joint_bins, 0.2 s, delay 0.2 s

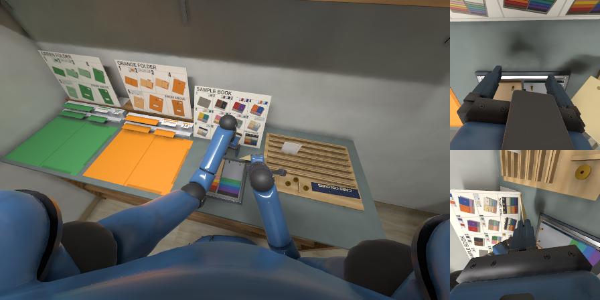R joints -27 -7 138 -24 -88 -78, 475 -117 142, 74 -8 -67, -67 -14 -72, 1. L joints -23 31 84 -1 -111 1, 577 14 62, 8 -1 -100, -36 -93 -2, 94. Torso joints 655. Base. Camera 103 4 731, 58 3 -81, 6 -100 0

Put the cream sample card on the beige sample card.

120 113 125 151 164 132 1 128 128 128 128 128 128 255 128 128 128 128
